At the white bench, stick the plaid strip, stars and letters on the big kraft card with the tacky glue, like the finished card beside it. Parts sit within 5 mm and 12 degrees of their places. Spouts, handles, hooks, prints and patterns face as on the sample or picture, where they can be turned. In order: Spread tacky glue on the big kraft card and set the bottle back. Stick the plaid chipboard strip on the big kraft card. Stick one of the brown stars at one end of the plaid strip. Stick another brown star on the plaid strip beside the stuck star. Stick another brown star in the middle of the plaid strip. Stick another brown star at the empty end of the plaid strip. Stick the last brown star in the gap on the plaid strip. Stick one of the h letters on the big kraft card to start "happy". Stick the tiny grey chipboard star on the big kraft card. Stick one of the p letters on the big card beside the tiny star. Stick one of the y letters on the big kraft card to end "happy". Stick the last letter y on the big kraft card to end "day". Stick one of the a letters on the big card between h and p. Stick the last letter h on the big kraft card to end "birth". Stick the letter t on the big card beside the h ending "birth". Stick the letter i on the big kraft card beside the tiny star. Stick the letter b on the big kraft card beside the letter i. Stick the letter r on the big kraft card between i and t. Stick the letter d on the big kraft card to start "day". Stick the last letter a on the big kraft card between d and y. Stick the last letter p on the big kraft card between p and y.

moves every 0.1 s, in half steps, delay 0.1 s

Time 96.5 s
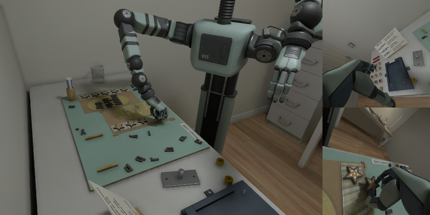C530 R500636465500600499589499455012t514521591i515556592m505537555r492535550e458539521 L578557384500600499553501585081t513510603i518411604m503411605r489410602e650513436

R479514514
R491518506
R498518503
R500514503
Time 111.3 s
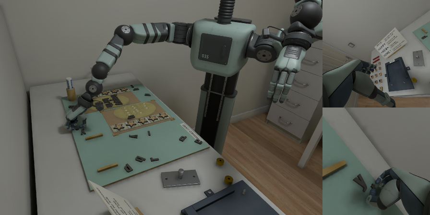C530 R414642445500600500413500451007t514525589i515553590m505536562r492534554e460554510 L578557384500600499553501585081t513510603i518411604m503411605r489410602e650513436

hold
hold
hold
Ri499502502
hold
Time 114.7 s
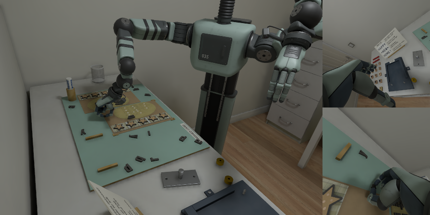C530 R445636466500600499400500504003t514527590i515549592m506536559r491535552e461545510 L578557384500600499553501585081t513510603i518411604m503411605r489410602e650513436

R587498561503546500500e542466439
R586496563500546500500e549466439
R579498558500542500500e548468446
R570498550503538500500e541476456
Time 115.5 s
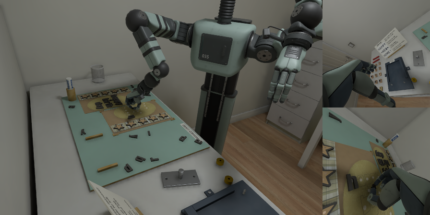C530 R472638484500600499413500550003t514527590i515549592m506536559r491535552e477536491 L578557384500600499553501585081t513510603i518411604m503411605r489410602e650513436

R502518504500502500500e510508487
R500514503e511506488
R500508503e509502492
hold
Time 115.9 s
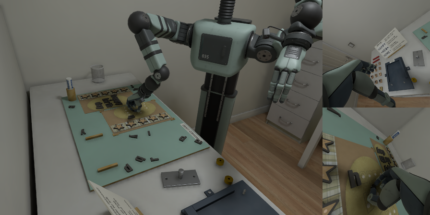C530 R472641484500600500414500550003t514527590i515549592m506536559r491535552e480537489 L578557384500600499553501585081t513510603i518411604m503411605r489410602e650513436

R499500502
hold
hold
hold
hold
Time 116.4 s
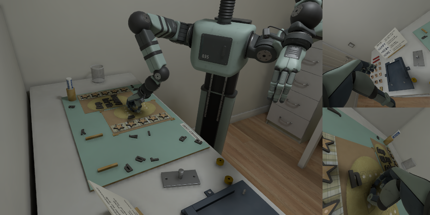C530 R472641484500600500414500550003t514527590i515549592m506536559r491535552e480537489 L578557384500600499553501585081t513510603i518411604m503411605r489410602e650513436

R500500503
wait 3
Rt500501500i500499500
Rt500499500i500501500
hold
Rt500499500i500501500
Rt500498500i500501500
Rt500497500i500502500
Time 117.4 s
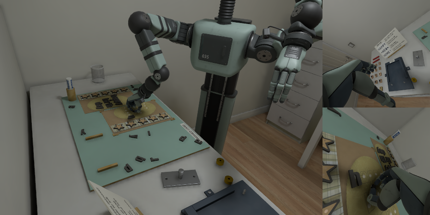C530 R472641484500600500414500550005t514525591i515550592m506536559r491535552e480537489 L578557384500600499553501585081t513510603i518411604m503411605r489410602e650513436

Rt500497500i499505500m500500501r500500501
Rt500499500m500500502r500499502
Rm500500503r500499503
hold
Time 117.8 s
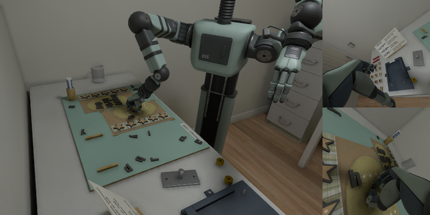C530 R472641484500600500414500550010t514523590i514555592m506536560r491534554e480537489 L578557384500600499553501585081t513510603i518411604m503411605r489410602e650513436

R500492503
R500482503m500500501e507480500
R498474503e516466499
R499470502e513466502
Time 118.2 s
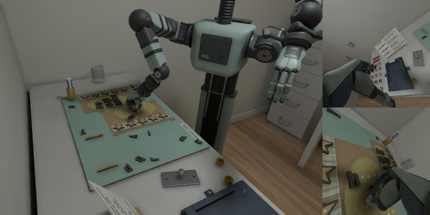C530 R472638484500600499414500550010t514524590i514555592m506536562r491534555e481532489 L578557384500600499553501585081t513510603i518411604m503411605r489410602e650513436

R500474503e505476506
R500482503
R500490503
hold
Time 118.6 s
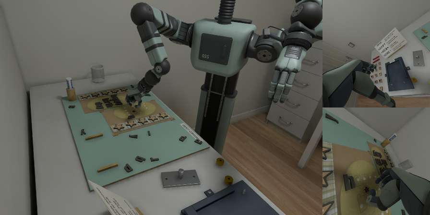C530 R472634484500600499414500550010t514524590i514555592m506536562r491534555e482529490 L578557384500600499553501585081t513510603i518411604m503411605r489410602e650513436

R499498502
hold
hold
R504500498500494500500t500496500i500504499
R509500494500484500500
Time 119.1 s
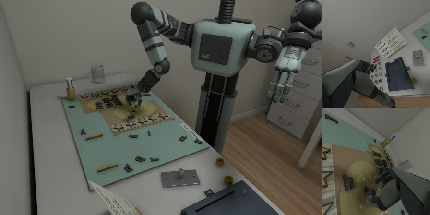C530 R472634484500600500413500549011t514523590i514556592m506536562r491534555e482528490 L578557384500600499553501585081t513510603i518411604m503411605r489410602e650513436

R520500487500472500500t500496500
R526500479500462500500
R531500473500450500500
R537500468500440500500
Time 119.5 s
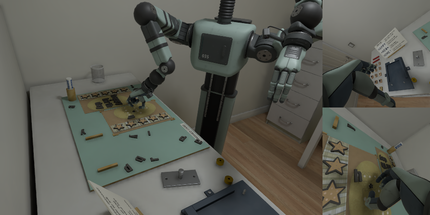C530 R477634479500600500403500522016t514519590i514559591m506536562r491534555e487528487 L578557384500600499553501585081t513510603i518411604m503411605r489410602e650513436

R541502466500436500500
R541502466498436499500
R541502466498436499500
R541502466500434500500e505502496
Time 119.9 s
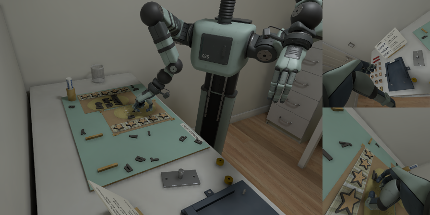C530 R485634472500600499402500480016t514519590i514559591m506536562r491534555e492527484 L578557384500600499553501585081t513510603i518411604m503411605r489410602e650513436

R541502466500434500500e492502504
R541502466501434498500
R541502466501434498500
R542502464500434500500
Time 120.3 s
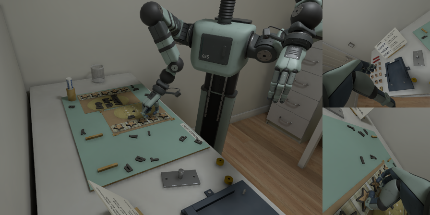C530 R496635463500600500429500430016t514519590i514559591m506536562r491534555e490527485 L578557384500600499553501585081t513510603i518411604m503411605r489410602e650513436

R542502464498434499500
R541502466501434498500
R541502466501432498500
R541500466498434499500
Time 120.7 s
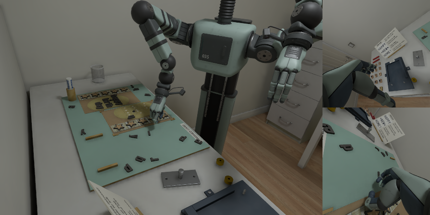C530 R505636454500600500471500404016t514519590i514559591m506536562r491534555e480528493 L578557384500600499553501585081t513510603i518411604m503411605r489410602e650513436

R543500467498434499500
R544502466500432497500
R542502464500432497500
R542500464500432500500
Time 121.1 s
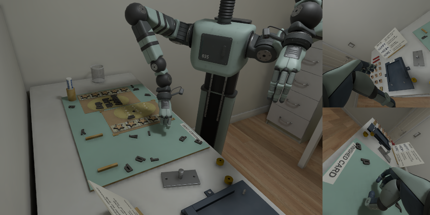C530 R514636446500600500520500402016t514519590i514559591m506536562r491534555e475531496 L578557384500600499553501585081t513510603i518411604m503411605r489410602e650513436

R542500464500432500500
R541502466498434499500
R537502471498440499500
R532500474500448500500
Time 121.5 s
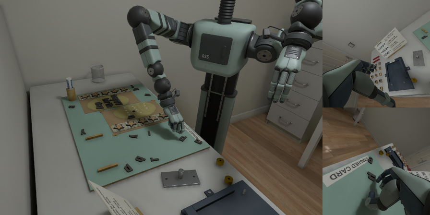C530 R523636438500600499564499424016t514519590i514559591m506536562r491534555e480533490 L578557384500600499553501585081t513510603i518411604m503411605r489410602e650513436

R526500479500460500500e517518478
R519498485498470499500e512516484
R512500491500480500500
R508500496500486500500
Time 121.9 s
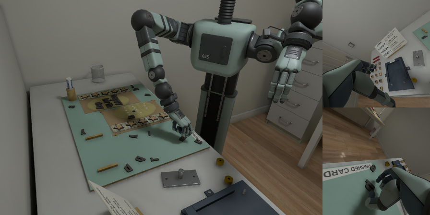C530 R528636434500600499580499441016t514519590i514559591m506536562r491534555e483535487 L578557384500600499553501585081t513510603i518411604m503411605r489410602e650513436

hold
R502498501500498500500
R499498502
hold
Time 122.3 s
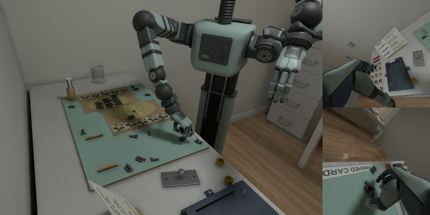C530 R528636433500600500583500445016t514519590i514559591m506536562r491534555e484535486 L578557384500600499553501585081t513510603i518411604m503411605r489410602e650513436

hold
hold
R500510503
R500520503
R499522502
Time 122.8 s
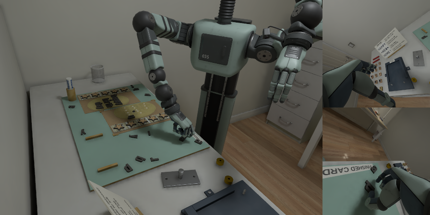C530 R528638433500600500583500444016t514519590i514559591m506536562r491534555e484536485 L578557384500600499553501585081t513510603i518411604m503411605r489410602e650513436

R499520502
R500516503
R500512503
hold
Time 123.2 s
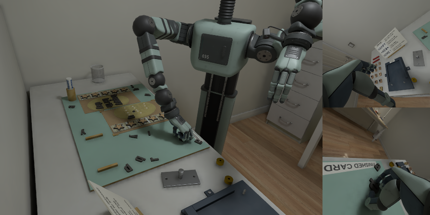C530 R528642433500600500583500444016t514519590i514559591m506536562r491534555e485540484 L578557384500600499553501585081t513510603i518411604m503411605r489410602e650513436

Ri499501501
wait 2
Rt500503500i500498501
Rt500505500i500496501
hold
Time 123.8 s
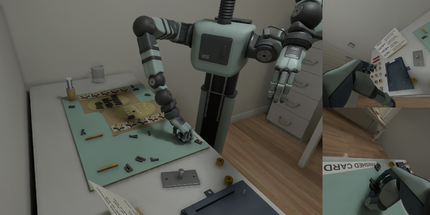C530 R528642433500600499583499444013t514521590i514557591m506536562r491534555e485540484 L578557384500600499553501585081t513510603i518411604m503411605r489410602e650513436

Ri500495500
Rt501502500i501495500
hold
Rt500499500i500499500
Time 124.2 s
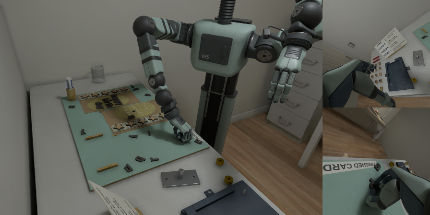C530 R528642433500600499583499444009t514524591i515553591m506536562r491534555e485540484 L578557384500600499553501585081t513510603i518411604m503411605r489410602e650513436

Rt500502499i500498499m500500498r500500499
Rt500505498i501496498m500500497r500500497
hold
R499498504t501506498i501494498m500500497
R499492504m500500497r500500498
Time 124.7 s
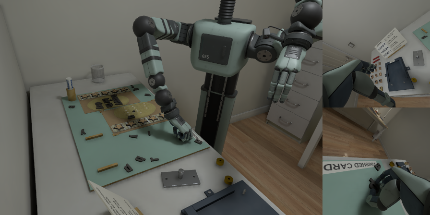C530 R528642433500600500583500444008t515524590i515553591m506536559r491534552e485540484 L578557384500600499553501585081t513510603i518411604m503411605r489410602e650513436

R499484502r500500498
R500474503m500500497r500500498
R500474503r500501498
R500480503
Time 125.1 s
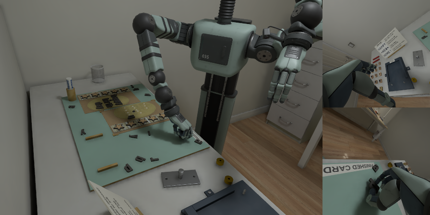C530 R528638433500600499583500444008t515524590i515553591m506536555r491534550e484536485 L578557384500600499553501585081t513510603i518411604m503411605r489410602e650513436

R499488502m500500498r500501498
R499494502
hold
Rt500506497m500501499r500501499
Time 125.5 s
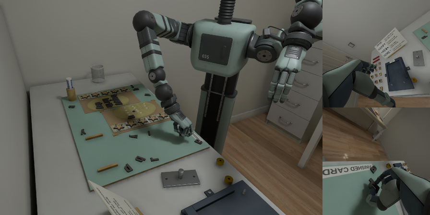C530 R528637433500600500583500444008t515524590i515553591m506536554r491535548e484535486 L578557384500600499553501585081t513510603i518411604m503411605r489410602e650513436

hold
R493498510500502500500
R481498518500504500500
R464498528498508499500
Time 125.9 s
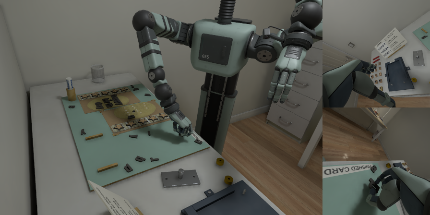C530 R526637435500600500582500443008t515524590i515553592m506537553r491536547e483535487 L578557384500600499553501585081t513510603i518411604m503411605r489410602e650513436

R450498540498510499500
R437500550500512500500
R428498555500516500500e450492555
R421498561500518500500e448492566
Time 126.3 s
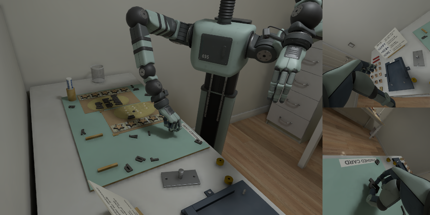C530 R513637444500600499576499435008t515524590i515553592m506537553r491536547e474532497 L578557384500600499553501585081t513510603i518411604m503411605r489410602e650513436

R419498564500518500500e452492569
R418498565500516500500e458490571
R418498565500516500500e461494574
R419498564500518500500e466496575
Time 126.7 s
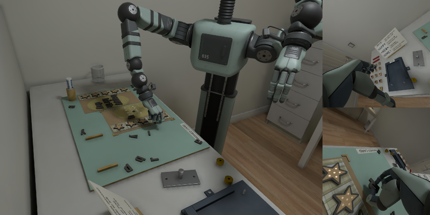C530 R495636458500600499567499426008t515524590i515553592m506537553r491536547e464531513 L578557384500600499553501585081t513510603i518411604m503411605r489410602e650513436

R417498563500518500500e473498572
R418498561502518501500e477498576
R421498561502518501500e483500572
R425498559500516500500
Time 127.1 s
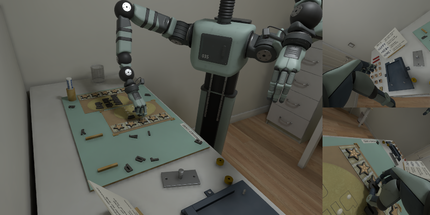C530 R479636470500600499557499418008t515524590i515553592m506537553r491536547e459530526 L578557384500600499553501585081t513510603i518411604m503411605r489410602e650513436

R434498550500514500500
R450502540500510500500t499506498i501493497
R468506526502506501500
R482512514502504501500
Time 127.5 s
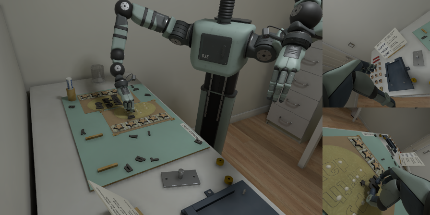C530 R466637480501600499550499413008t515524590i515553592m506537553r491536547e457530539 L578557384500600499553501585081t513510603i518411604m503411605r489410602e650513436

R492516507
R500518503
R502514501
R502508501
